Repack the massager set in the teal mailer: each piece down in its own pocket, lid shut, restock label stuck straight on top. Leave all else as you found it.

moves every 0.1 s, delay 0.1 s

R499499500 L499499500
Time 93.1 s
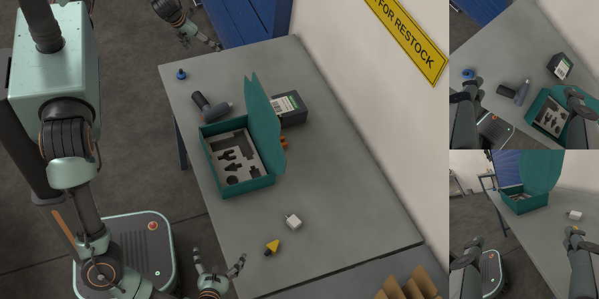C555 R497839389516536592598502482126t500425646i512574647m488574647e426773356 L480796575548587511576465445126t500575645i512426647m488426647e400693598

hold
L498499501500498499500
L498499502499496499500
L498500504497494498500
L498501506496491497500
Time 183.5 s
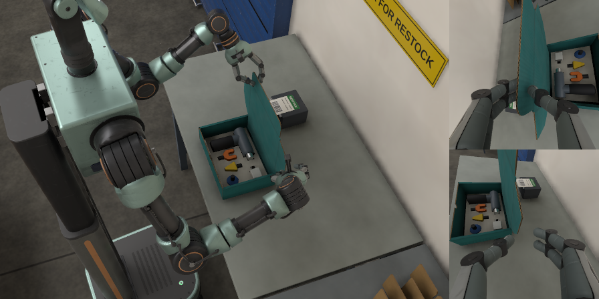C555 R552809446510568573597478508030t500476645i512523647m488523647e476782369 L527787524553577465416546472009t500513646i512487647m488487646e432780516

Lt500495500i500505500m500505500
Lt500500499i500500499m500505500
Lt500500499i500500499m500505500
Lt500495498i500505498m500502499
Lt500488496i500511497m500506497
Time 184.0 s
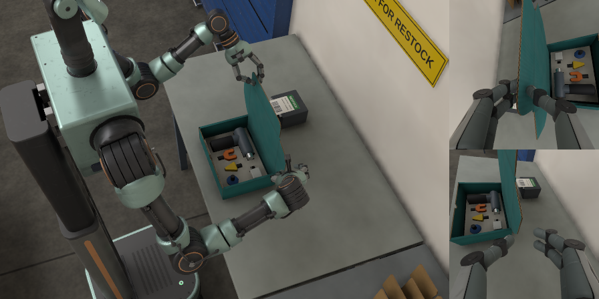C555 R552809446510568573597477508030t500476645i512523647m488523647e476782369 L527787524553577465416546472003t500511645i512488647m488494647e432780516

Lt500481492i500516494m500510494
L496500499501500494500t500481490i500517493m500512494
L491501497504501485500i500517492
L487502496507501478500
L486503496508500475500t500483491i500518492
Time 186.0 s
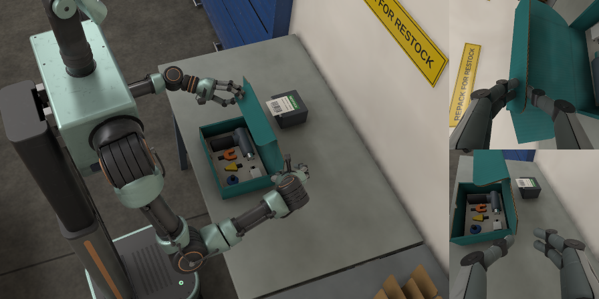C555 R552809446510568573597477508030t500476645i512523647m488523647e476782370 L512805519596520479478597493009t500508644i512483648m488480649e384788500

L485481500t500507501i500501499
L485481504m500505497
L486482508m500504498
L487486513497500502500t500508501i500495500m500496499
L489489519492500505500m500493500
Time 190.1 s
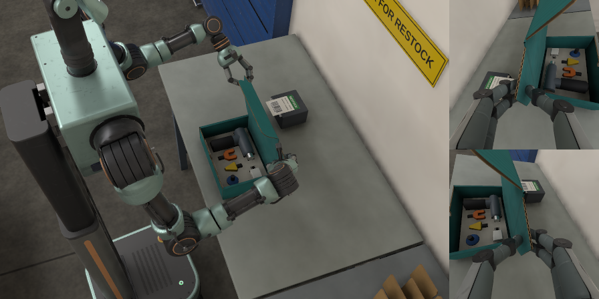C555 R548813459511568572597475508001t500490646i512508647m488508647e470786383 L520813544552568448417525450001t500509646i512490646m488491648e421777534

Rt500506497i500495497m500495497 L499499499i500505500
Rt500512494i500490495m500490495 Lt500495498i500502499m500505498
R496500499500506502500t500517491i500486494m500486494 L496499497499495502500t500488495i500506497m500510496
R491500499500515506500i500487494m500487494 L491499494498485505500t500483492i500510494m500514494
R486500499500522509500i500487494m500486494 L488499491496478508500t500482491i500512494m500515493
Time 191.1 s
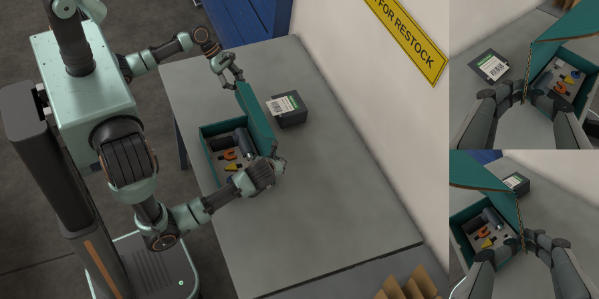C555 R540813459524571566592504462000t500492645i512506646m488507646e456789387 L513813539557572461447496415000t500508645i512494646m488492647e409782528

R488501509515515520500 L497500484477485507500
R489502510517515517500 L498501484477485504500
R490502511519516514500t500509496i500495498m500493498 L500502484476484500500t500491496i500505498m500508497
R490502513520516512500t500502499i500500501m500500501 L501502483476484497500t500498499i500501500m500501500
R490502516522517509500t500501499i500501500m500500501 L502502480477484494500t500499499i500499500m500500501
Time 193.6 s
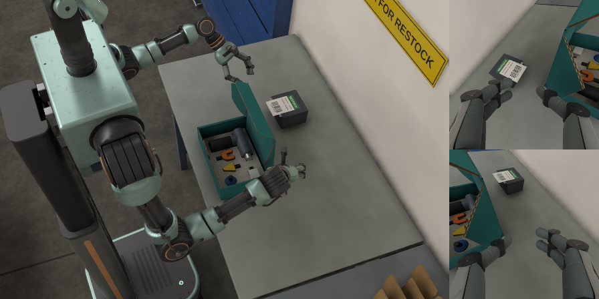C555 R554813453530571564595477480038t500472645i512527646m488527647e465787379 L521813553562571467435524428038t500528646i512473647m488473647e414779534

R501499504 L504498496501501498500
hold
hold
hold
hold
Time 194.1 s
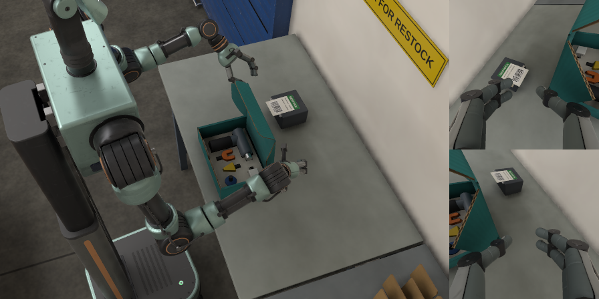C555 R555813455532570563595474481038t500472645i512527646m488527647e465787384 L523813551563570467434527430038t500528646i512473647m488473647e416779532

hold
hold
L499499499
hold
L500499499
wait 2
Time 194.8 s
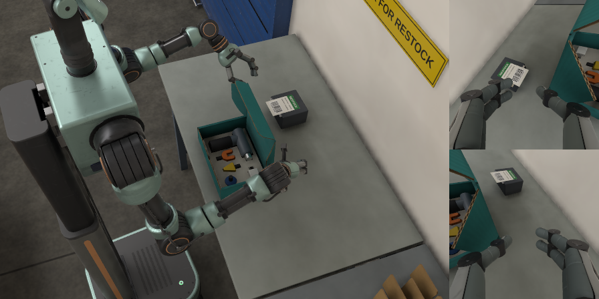C555 R555813455532571563595474481038t500472645i512527646m488527647e465787384 L523813551563570467434526429038t500528646i512473647m488473647e417779532

hold
R491498503500499499500 L493499492501500500500
R483498506499497498500 L487499484502502500500
R478498510498490494500 L486498478505510497500
R477497513497483490500 L490497476509518494500
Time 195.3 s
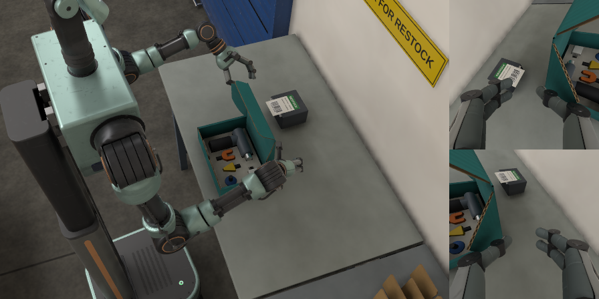C555 R550813457531570564595471485038t500472645i512527646m488527647e462788385 L520813547562571467432528432038t500528646i512473647m488473647e414781530

R481498514496479489500 L495498477510522493500
R487498514496478488500 L499498480510522493500
R491498513496478488500 L501498483510521493500
R491498512496479489500 L500498484510521493500
R489499509497482491500t500498501 L496499485508519494500
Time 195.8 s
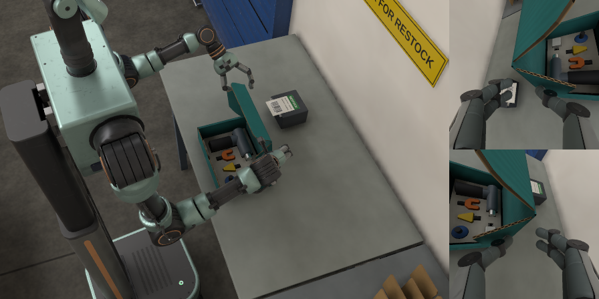C555 R542812464520570568584451525037t500473645i512527646m488527647e459788391 L518812536556570457417548471036t500527645i512473647m488473647e414782527

R485501505498487493500 L491501486506514496500t500502501
R480504500499493495500 L484504487503507497500
R475507496500498497500t500498501 L478507487501502498500t500503501
R473510494502500497500 L475510488500500497500
R474513493503501496500 L475513490501499495500
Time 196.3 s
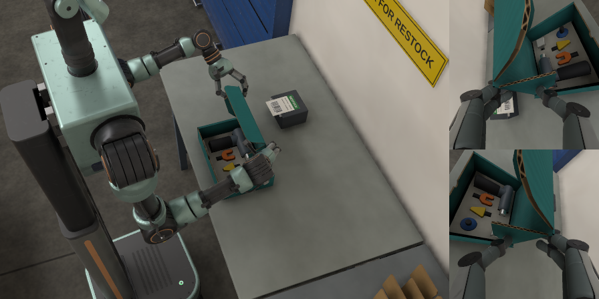C555 R533814465516570569572444540038t500472646i512527646m488527647e453789392 L511815530553571454417556490038t500528646i512473647m488473647e410784524

R477515493502501495500 L477515492501499494500
R479518494502500494500 L479518492501500494500i500501499
R480521494503500494500 L481521493502500494500i500502499
R482523494503501494500 L482522494502499494500
R485523494502501494500 L485522495502499494500
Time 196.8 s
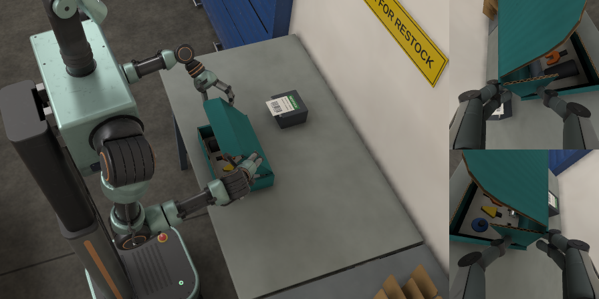C555 R521824462524565572566434537039t500471646i512528646m488527647e436788388 L500824526561566456424565492039t500529646i512472647m488473647e393785521

R487523495502501495500 L487523495502500494500t500500499
R489522497502500495500 L490522496501500494500i500503500
R493518498502500495500t500500499 L493518497501500495500t500499500
R496510498 L496510498t500499500i500502500m500501500
R498503499t500501499 Lt500496499i500503499m500503499
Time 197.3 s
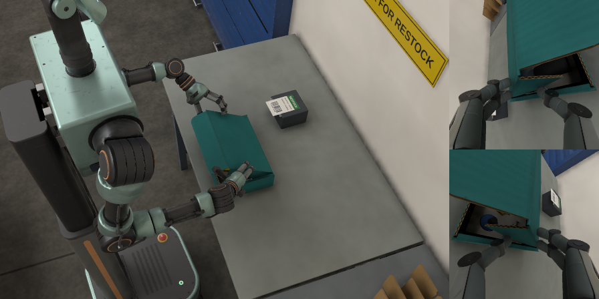C555 R516835460530560574559427535040t500471646i512528646m488527647e427786385 L495835525568560458432573494040t500529645i512472647m488473647e384785517

Ri500499501 Lt500493499i500505499m500505499
Ri500499500m500499500 L500500499t500494499i500504499
Rt500504499i500497499m500496499 Li500504499
Rt500506499i500495499m500495499 Lt500498500
Rt500505499i500496499 L499499500t500500499i500502500m500502500
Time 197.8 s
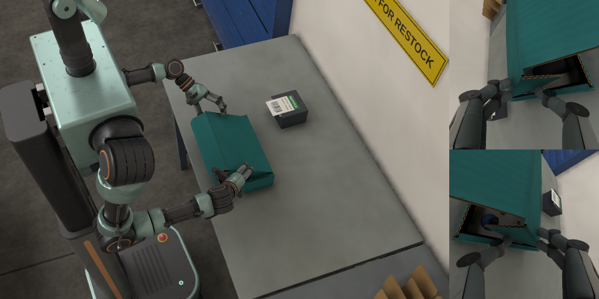C555 R516836460530560574559427535038t500472645i512527646m488526646e427786385 L495836525568560458432573494035t500526645i512473646m488475646e384785516

L500495508t500501500i500501500m500501500
L500489516
Rt500501500m500499500 L501478517499500503500t500501500i500499500m500498500
Ri500498500 L501469513498500508500t500502500m500497500
Rt500500501 L502461501496499514500t500503500i500498500m500496500
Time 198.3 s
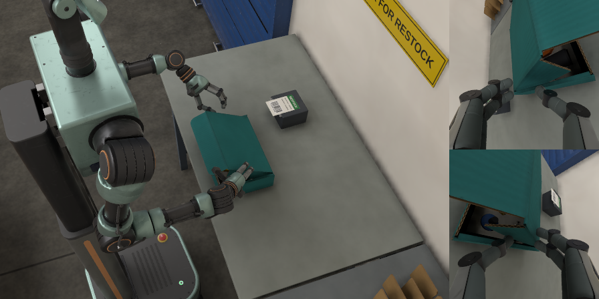C555 R516835460530560574559427535035t500474645i512527646m488525646e427786385 L495829531565562457429570493035t500527645i512473646m488475646e384784522

Ri500499500 L503456488493498520500
Rt500499500m500499500 L502464472490497524500m500498500
Rt500499500m500500501 L501477458488496526500i500499500
L499490450488496524500
L498498448488496521500
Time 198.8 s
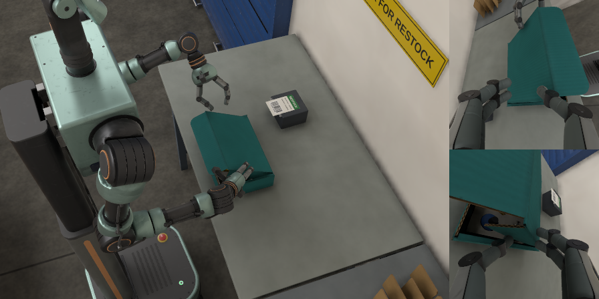C555 R516835460530560574559427535035t500474645i512527647m488525647e427786385 L496812517539576448408534480041t500530645i512472646m488472646e398786521

L496505450488496518500
Rm500500499 L494508454487497516500
Ri500499500 L491512467489497511500
R500499499 L490514480492498506500
R504494493 L490515489
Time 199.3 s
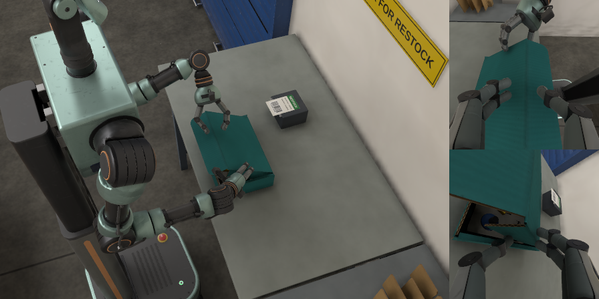C555 R516835460530560574559427535036t500474645i512527647m488526646e427786385 L492817494522572434405501470041t500530645i512471646m488472646e409788501

R512490487 L491513495
R523489489500501503500t500499500m500501500 L494507498
R534490495499502508500i500501500 L497503499500500500500
R541493505499504510500i500501500m500502500
R529496507499503507500 L500500500
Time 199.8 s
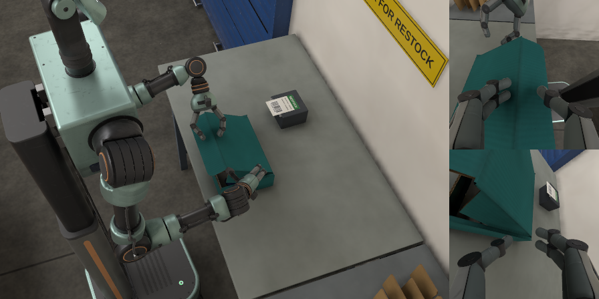C555 R528831456527563573565432534037t500473645i512527647m488526646e438788379 L490821492522571433405500470042t500530645i512471646m488470646e405789499

R510498504 Lm500501501
hold
hold
hold
R500500500 Lm500502500
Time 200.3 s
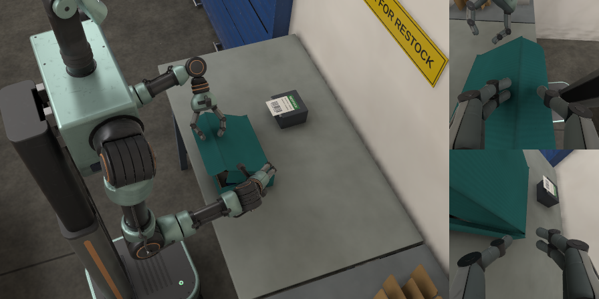C555 R533831458526564572569435533038t500472645i512527647m488527646e446789382 L490821492522571433405500470042t500530645i512471646m488469647e405789498

Lm500503499
hold
hold
R508498503500501502500 L498499500
R519498508501503505500 L497499500
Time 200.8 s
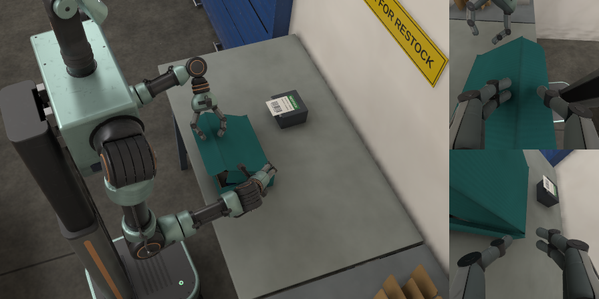C555 R534831458526564572569436533038t500472645i512527647m488527646e446789382 L490821492521571433405500470041t500530645i512471646m488471647e405789499

R530501518501505508500 L498499501
R537506528501507510500 Lm500503499
R538510536502508509500
R535513539503509507500
R530515542504509505500 Lm500502500
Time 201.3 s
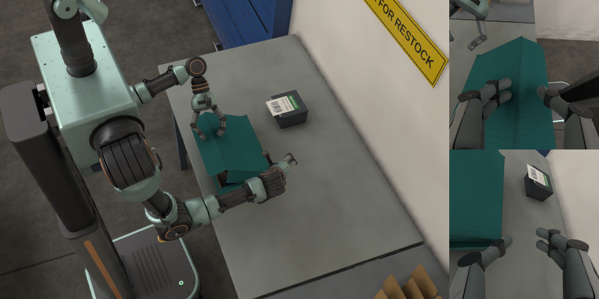C555 R552834472524566572581446522038t500472645i512527647m488527646e464788395 L490821493521571433405500470041t500530645i512471646m488472646e405789499

R524518542504508503500 L498499499
R516522538504507500500
R508526532504506498500
R500524521503504498500 Lm500501500
R495518511502502498500
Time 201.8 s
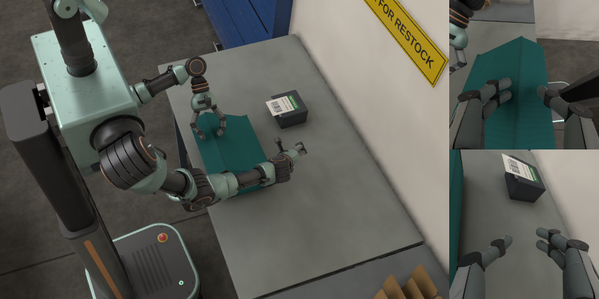C555 R562846492531561573585448508038t500472645i512527647m488527646e479779412 L490821493521571433405500470041t500530645i512471646m488471646e405789499

R495510503501501498500
R497503500
hold
hold
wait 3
R499498499
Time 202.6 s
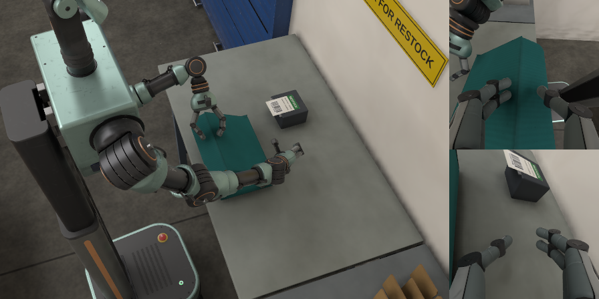C555 R561850494533559574584446506038t500472645i512527647m488527646e481777415 L489821493521571433405500470041t500530645i512471646m488471646e405789499

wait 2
R495499498 L498502498502499492500
R491499496 L498505498505499485500
R489498496 L497506498506500482500
R490498497 L498505499506500481500
R495499498 L500505499506500482500
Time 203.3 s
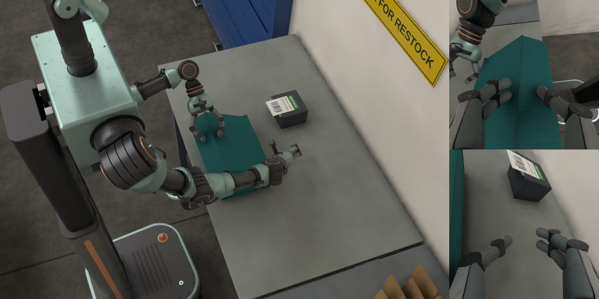C555 R558850493533559574584446506038t500472645i512527647m488527646e477780413 L489823492535569437407519470041t500530645i512471646m488472646e397789496

L502506500506500481500m500499500
Rt500499501 L502507500506499481500t500500501
L502508500506499482500t500499501
Rt500498501 L502508500506500482500
L502509500506500482500
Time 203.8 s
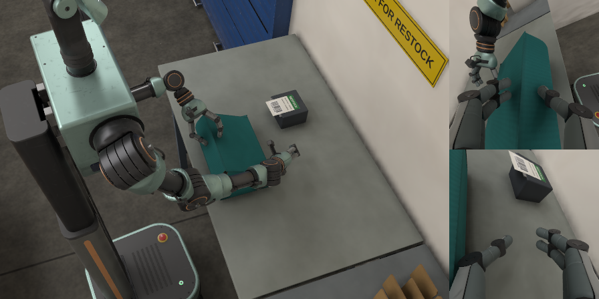C555 R557850492533559574584446506038t500473646i512527647m488527646e476780413 L490826493557560444419553473043t500531646i512471646m488471646e384788492

L501513500505500484500
L499517499504500486500t500498500
Rt500499499 L497518499504499488500
L497519498504499490500
L497518498502500494500t500498500
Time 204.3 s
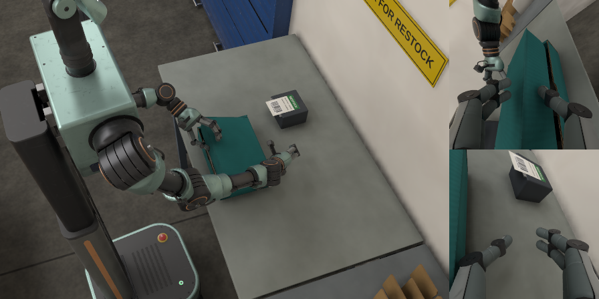C555 R557850492533559574584446506038t500472646i512527647m488527646e477780413 L490833493572547449437575479042t500531646i512471646m488471646e378786491

Rt500498500 L497515498
L495510498498500506500
L494505497496499514500
L494505496494500517500
L493507496494500518500t500502500
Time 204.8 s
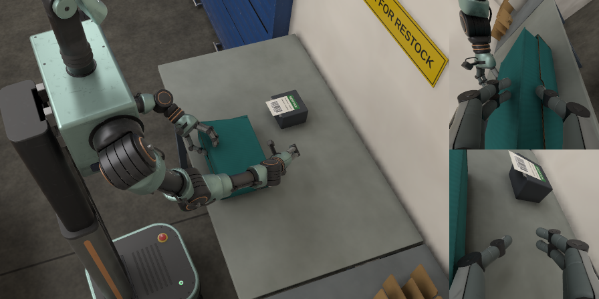C555 R557850492533559574584446506039t500472645i512527647m488527646e477780413 L487840492570550449433571478039t500527645i512471646m488470646e378786490

L493510497494500519500t500502500m500503500
L495511497494500519500m500505500
L496511498494501518500m500507500
L497510499495501515500m500507499
L497506499497500509500m500507499
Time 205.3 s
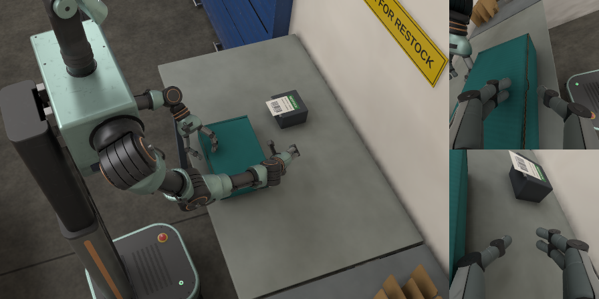C555 R557851492533559574584446506039t500471645i512527647m488527646e476780413 L484846490550564442414542472043t500530646i512471646m488467647e385788492

L497503499m500508499
hold
Lm500511499
R500498500 L498502499m500512499
R507492502498500501500t500500501 L496493499
R513485501495499501500 L494481498t500496500i500504500m500509499
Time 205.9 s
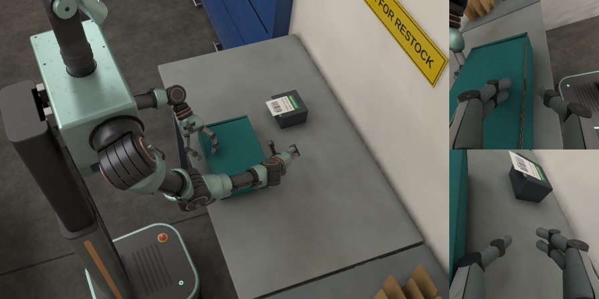C555 R557850492533559574584446506039t500471645i512527647m488527646e477780413 L484847490546566441411536471043t500530646i512471646m488467647e387788493

R512480490488497500500t500501500 L497472498502499501500t500495500m500506500
R508479476481496500500 L498471498505499501500t500495500i500504500m500504500
R504479462476495499500 L499473498t500495500i500504500
R500481449473494497500 L499477499498501499500t500496500i500504500m500502500
R493487443473493496500 L499484500495501499500t500499500i500501500m500499500
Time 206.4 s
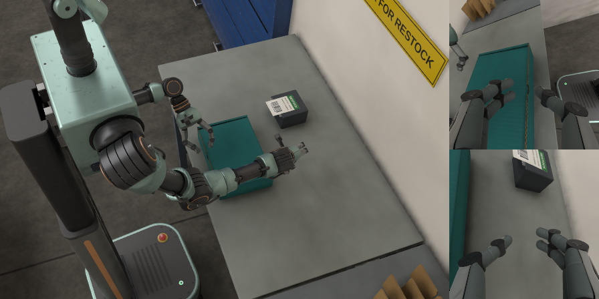C555 R562841484529577557583450525038t500472646i512527647m488527646e477780413 L483834490545569444411535471030t500524646i512475646m488479646e384787489

R485495444477492495500 Lt500496499i500502500m500503500
R480501447483493495500 Lt500499500i500502500m500500501
R478504452490495495500 Lt500497499m500502500
R482504463496497496500 Lt500501500m500499500
R486504473498498497500
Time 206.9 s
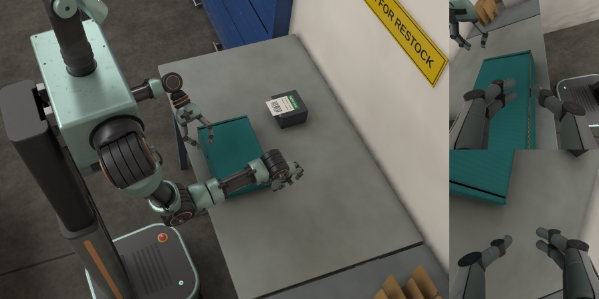C555 R555839454531590530574457551038t500472646i512527647m488527646e464786402 L482830490545566441411534470024t500521645i512479646m488480647e383787492

R492503485499499498500 L500499500
hold
hold
hold
hold
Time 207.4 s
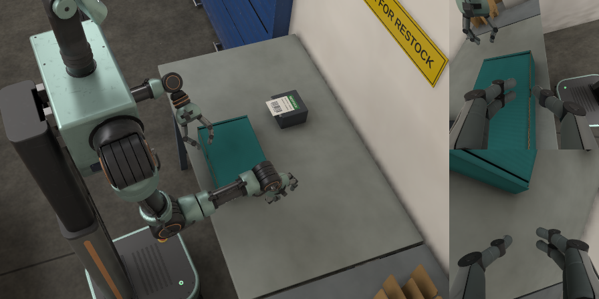C555 R551841446534590529572456553038t500472646i512527647m488527646e459788396 L483830490545566441411534470025t500522645i512479646m488479647e384788492

B500497495
B500487481
B499475463
R501500495 B498466450
B498462445
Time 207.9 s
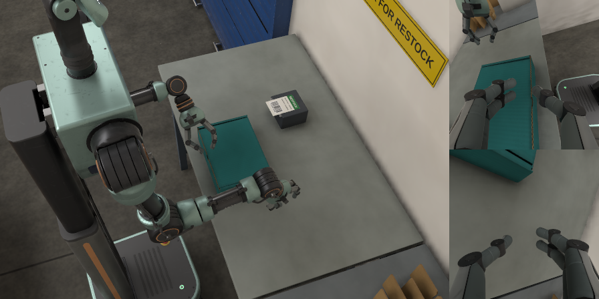C555 R553840435535590526575456549038t500472646i512527647m488527646e459788389 L487830482542566438409534475025t500522645i512479646m488479647e389787488

B499465450
B499475464
B499489482
hold
hold
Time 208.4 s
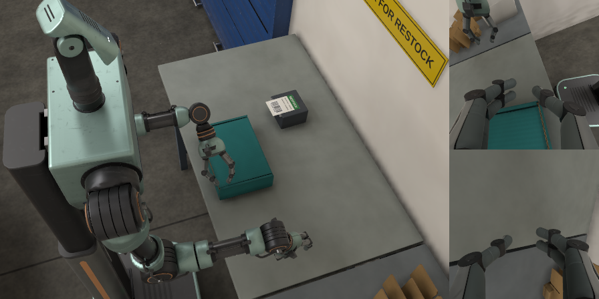C555 R557841394539590522582456537038t500472646i512527647m488527646e456788367 L499830451532567433407534490025t500522645i512479646m488479647e402787476

hold
hold
hold
hold
hold
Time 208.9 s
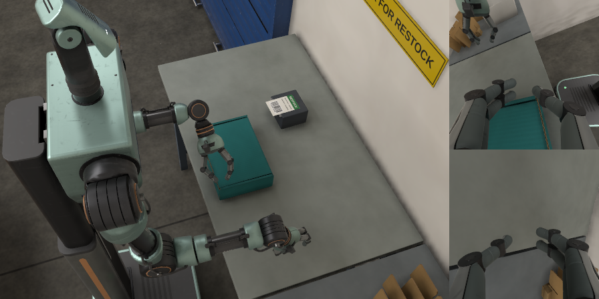C555 R557841398539590521582456537038t500472646i512527647m488527646e456788368 L499830454532566432407534490025t500522645i512479646m488479647e402788477

hold
hold
L504498512504499501500
L510497524509499503500
L515497536512498503500
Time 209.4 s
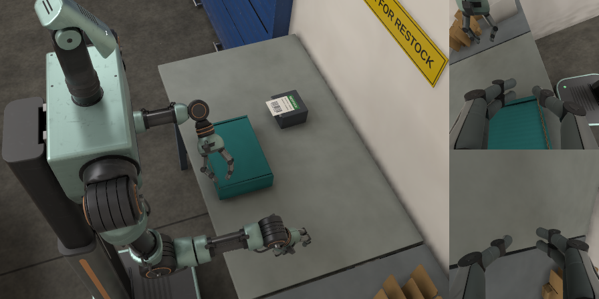C555 R556841397539590521582456537038t500472646i512527647m488527646e456788367 L499830456532568434406534490025t500522645i512479646m488479647e403788478

L517498546515496503500
L519497552517495501500
L520496554517495499500
L519496554516494497500
L519496554515493496500
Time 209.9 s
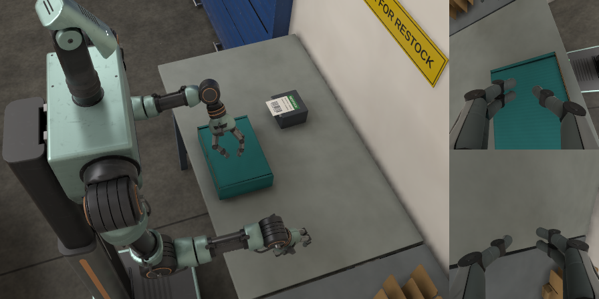C555 R556841397539590521582456537038t500472646i512527647m488527646e456788367 L509829482533584457406533493025t500522645i512479646m488479647e412788493

L519496553514493494500
L519496553513493491500
L518499554512493489500
L518501555511493487500
L517504553509494485500
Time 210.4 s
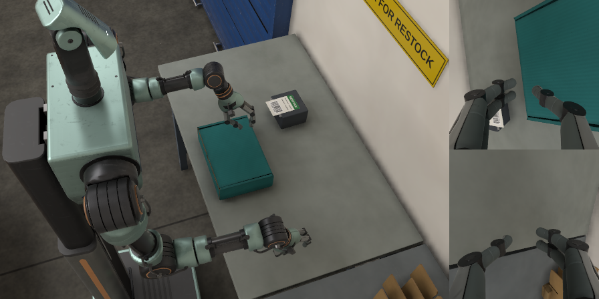C555 R556841397539590521582456537038t500472646i512527647m488527646e456788367 L521828512548586484412547490025t500522645i512479646m488479647e414783508

L516509552508494482500
L514515546504495480500
L512519538501497479500
L509518526499498481500
L507516516497499485500
